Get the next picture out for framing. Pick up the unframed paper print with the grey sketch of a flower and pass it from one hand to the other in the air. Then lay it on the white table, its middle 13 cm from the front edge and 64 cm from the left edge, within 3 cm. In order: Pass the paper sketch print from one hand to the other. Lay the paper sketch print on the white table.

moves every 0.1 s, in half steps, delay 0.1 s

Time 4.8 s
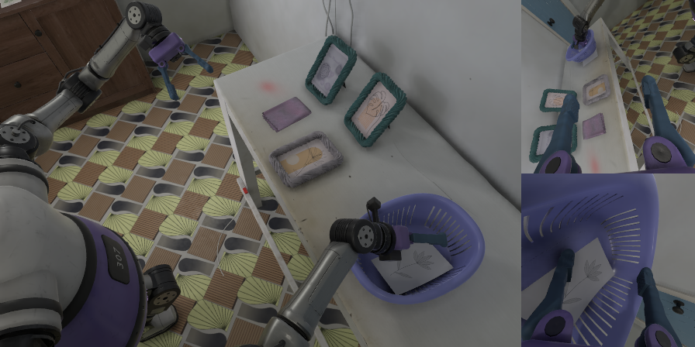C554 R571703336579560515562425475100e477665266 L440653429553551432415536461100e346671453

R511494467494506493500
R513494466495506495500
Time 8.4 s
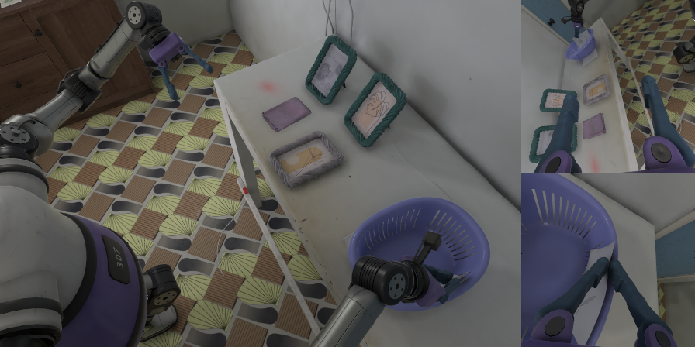C554 R576690310576562516539475411001e478658244 L440653429553551432415536461100e346671453

R499496504502502500500
R498490509506504501500
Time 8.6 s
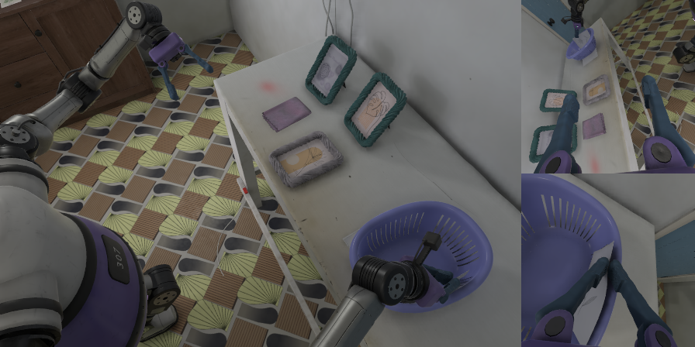C554 R576690310576563516539475412001e478658244 L440653429553551432415536461100e346671453

R494482512509506502500
R492474512511510502500
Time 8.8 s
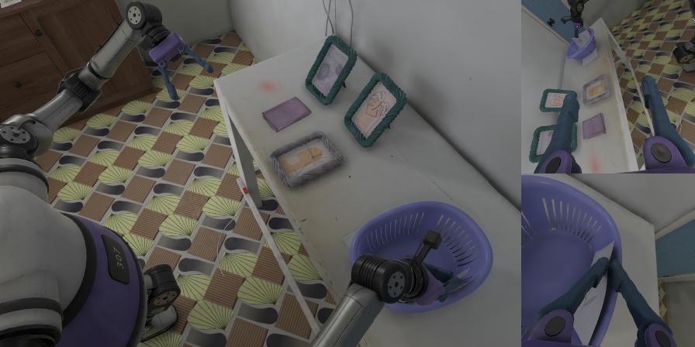C554 R575689311576562517538477410001e478658244 L440653429553551432415536461100e346671453

R492464512515512503500
R492460510515512503500
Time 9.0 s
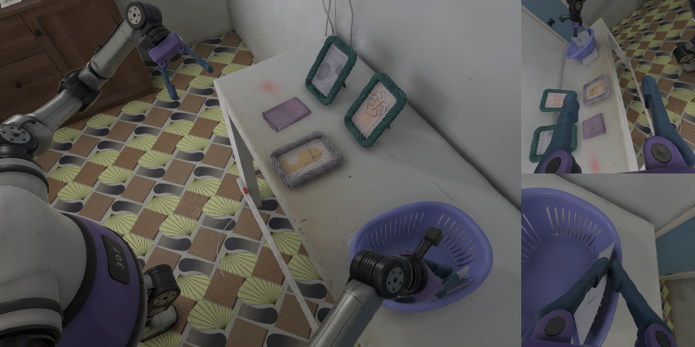C554 R575686312577562516535481408001e478657245 L440653429553551432415536461100e346671453

R494466508513510501500
R497480505509506502500
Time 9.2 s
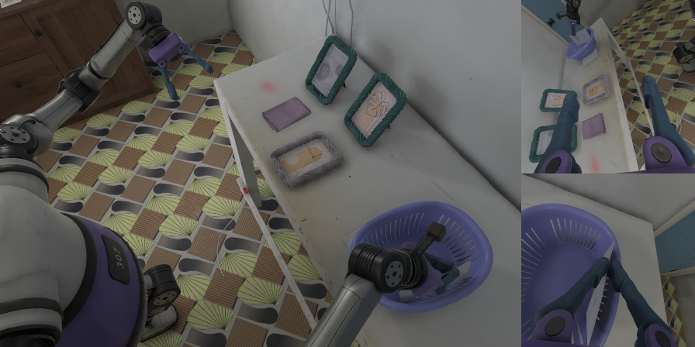C554 R574682313577562516531487406001e478656245 L440653429553551432415536461100e346671453

R498490502
hold
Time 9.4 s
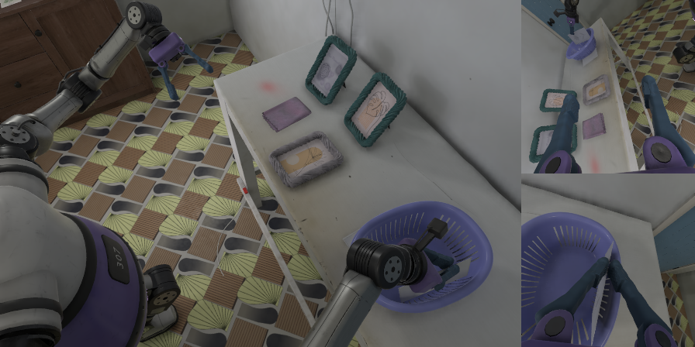C554 R573679314577562517528491405001e478655245 L440653429553551432415536461100e346671453

hold
hold
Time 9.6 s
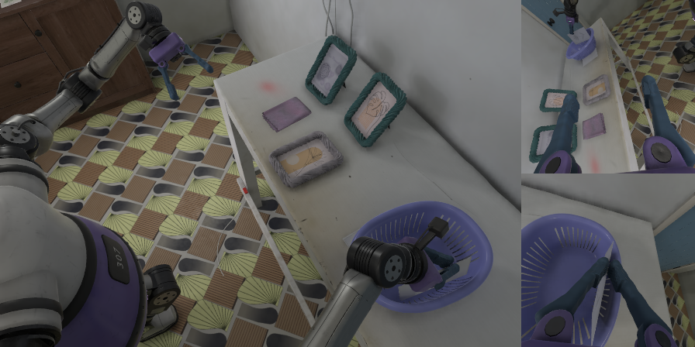C554 R573679314576562517528491405001e478655245 L440653429553551432415536461100e346671453

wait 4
L503500497503502497500
L509500494508504492500
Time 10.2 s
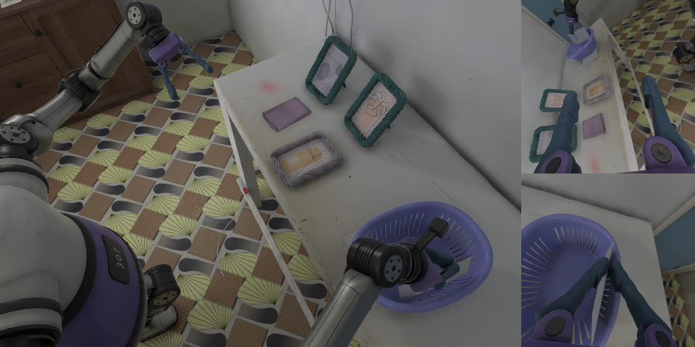C554 R573679314576562517528491405001e478655245 L440653429553551432415537462100e347671453

L514502491515508486500e507492503
L520502487522512481500e509492502
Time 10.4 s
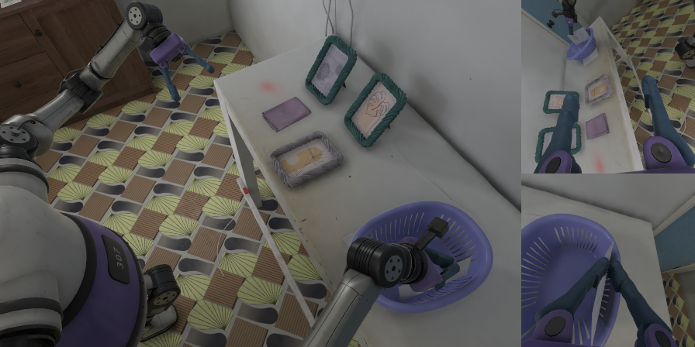C554 R573679314576562517528491405001e478655245 L442654428553552433416541465100e347671453

L525500484527516475500e515490503
L530500479532520470500e519490502
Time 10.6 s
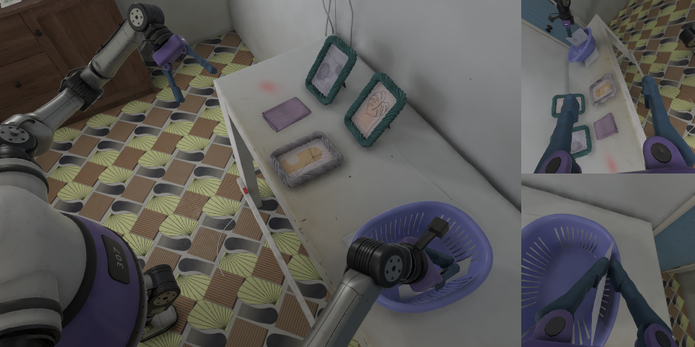C554 R573679314576562517528491405001e478655245 L444654427554554435418551474100e348670453

L536500476540522467500e521488501
L537500473547526461500e521482503
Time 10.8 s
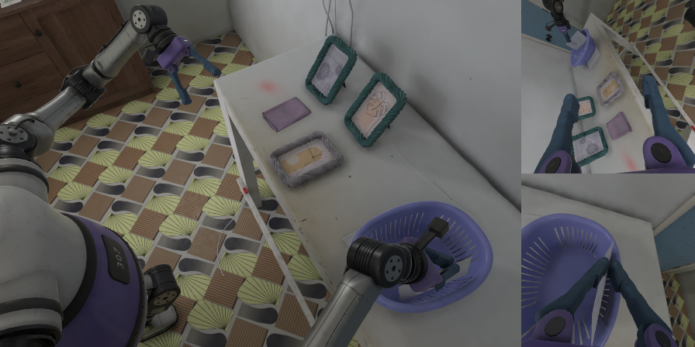C554 R573679314576562517528491405001e478655245 L448654424555556438423563488100e350669454

L539498471552530458500e521480503
L540498468556534457500e525478503
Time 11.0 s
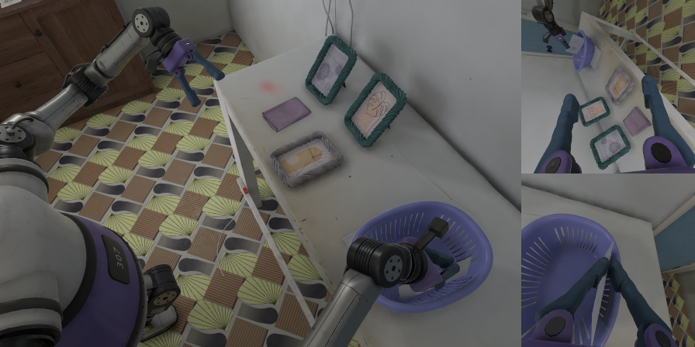C554 R573679314576562517528491405001e478655245 L452654421558559443434574509100e353667454

L542494466561538453500e529476502
L541492462565542453500e529474502
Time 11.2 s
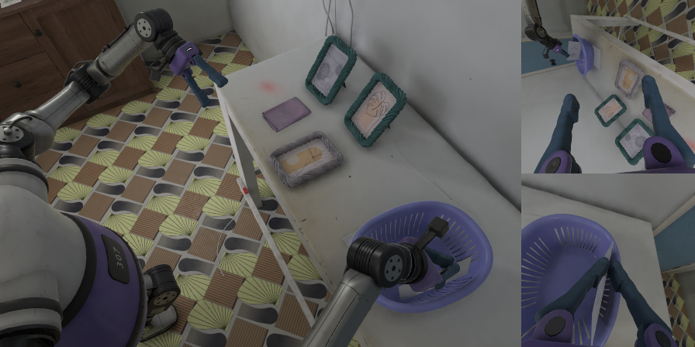C554 R573679314576562517528491405001e478655245 L457654418560561448450579535100e356664454

L539492463567544452500e525468503
L536490461571546451500e519464504
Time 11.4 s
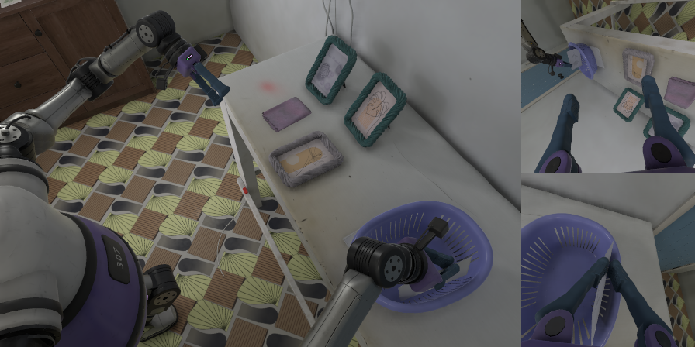C554 R573679314576562517528491405001e478655245 L461653413563563454472573562100e360662454

L534488460573548451500e523466501
L532486460573548453500e524468499
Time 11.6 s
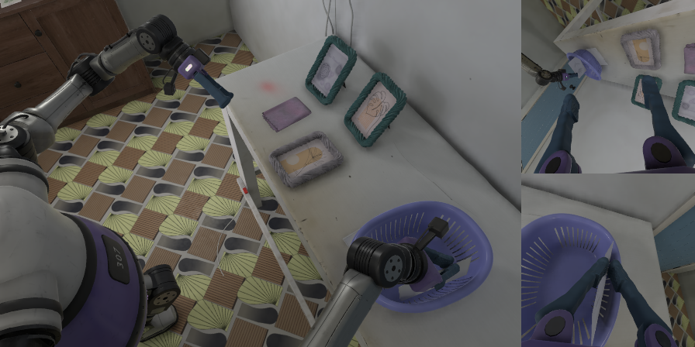C554 R573679314576562517528491405001e478655245 L466651408568562461504549587100e364656455

L530486460576548454500e520464500
L526486461574548457500e516462500
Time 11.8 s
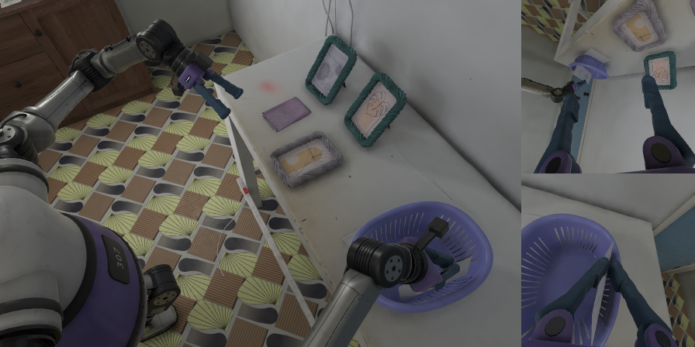C554 R573679314576562517528491405001e478655245 L469650405571561465522528593100e365654455

L520486463571546460500e514462499
L516486464569544462500e516466497
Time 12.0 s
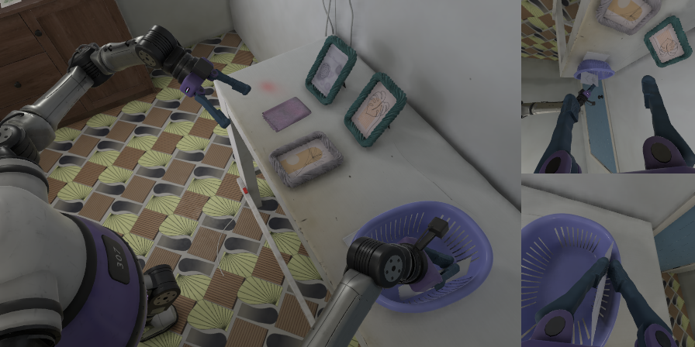C554 R573679314576562517528491405001e478655245 L472649400574559469541496591100e367649455

L513488466566540465500e512468497
L511492469561536470500e512470497
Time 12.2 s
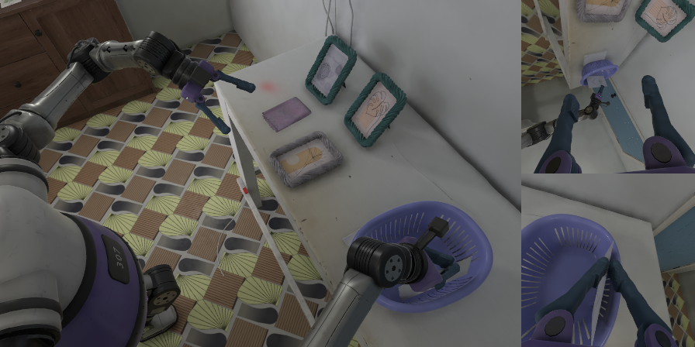C554 R573679314576562517528491405001e478655245 L474647396577557472553466578100e369646454

L508490472556534473500e509470496
L505492476548530477500e505472497
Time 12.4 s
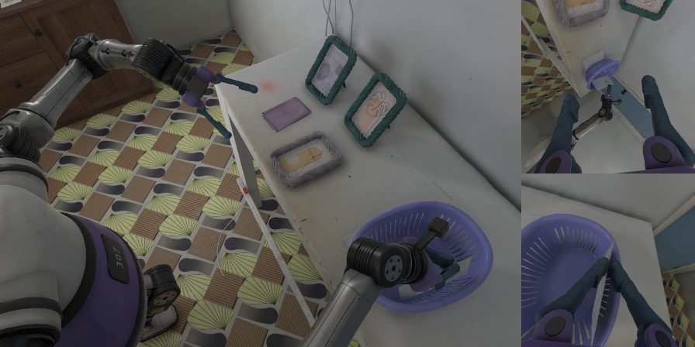C554 R573679314576562517528491405001e478655245 L475646393580554474558444560100e370642454

L504494481541524481500e505478497
L502494483533520484500e505484497
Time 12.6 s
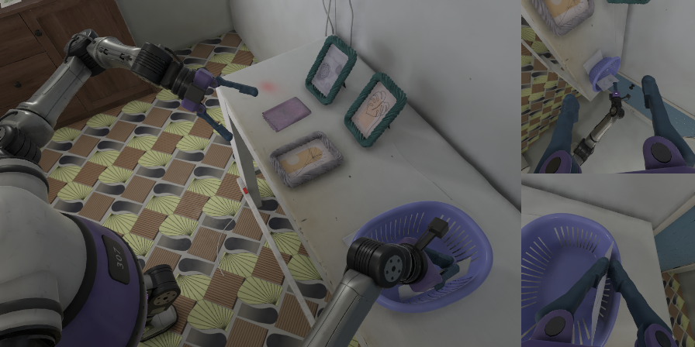C554 R573679314576562517528491405001e478655245 L475645390581552475558430542100e371639454

L501498487524514488500e503486497
L503500493515508493500
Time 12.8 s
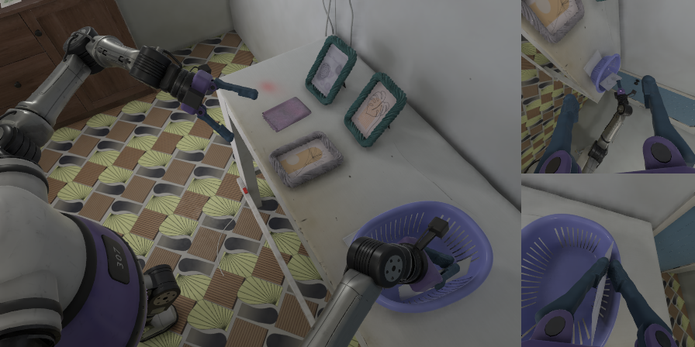C554 R573679314576562517528491405001e478655245 L476645389582551475556423529100e371637453

L502498498507504496500
hold
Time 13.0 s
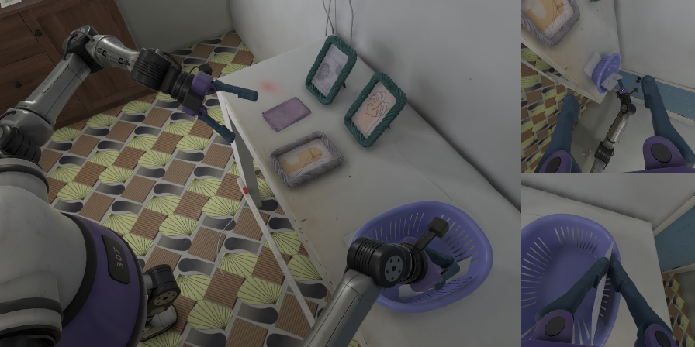C554 R573679314576562517528491405001e478655245 L476645388583550475555420523100e372636453

hold
R496486501505502503500
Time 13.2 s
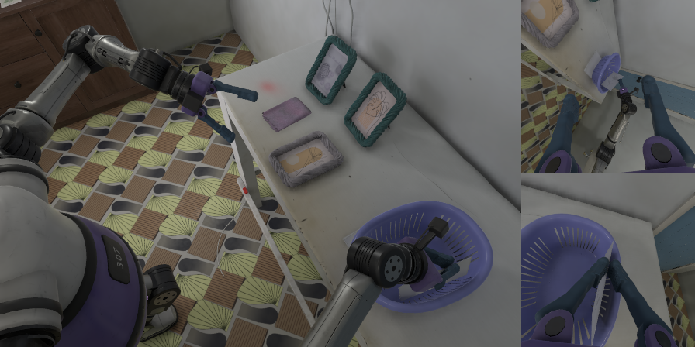C554 R573679314576562517528491405001e478655245 L476645388583550475555420523100e372636453

R490466502508504506500
R481440506514506509500
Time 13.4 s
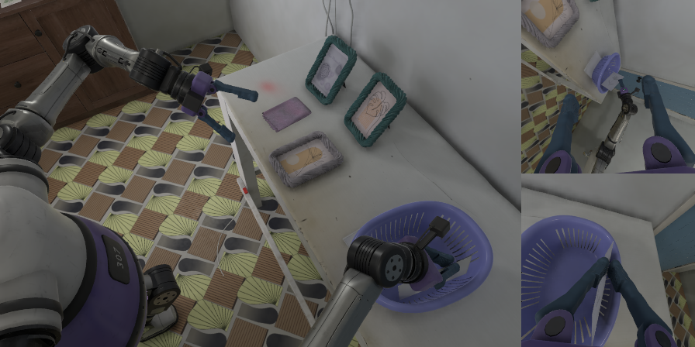C554 R572675314575564517527494404001e479653245 L476645388583550475555420523100e372636453

R474424510519508512500
R469430517524510517500
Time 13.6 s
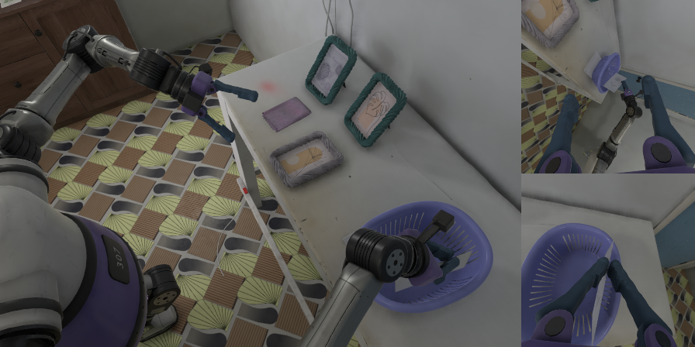C554 R569667315573565520524503403001e479651245 L476645388583550475555420524100e372636453

R465450526527510519500
R464478533527510519500
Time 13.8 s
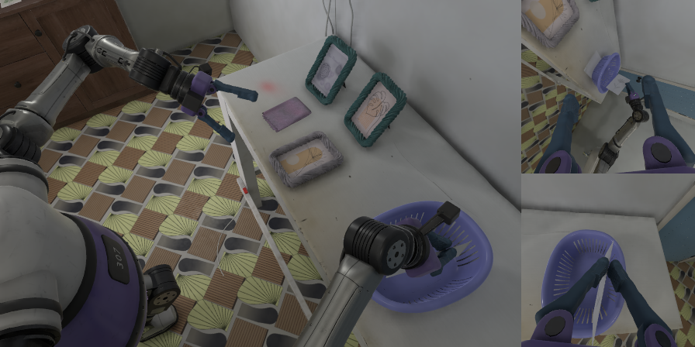C554 R566662317570568523521512403001e479649245 L476645388583550475555420524100e372636453

R465500535529510520500
R465510536529510520500
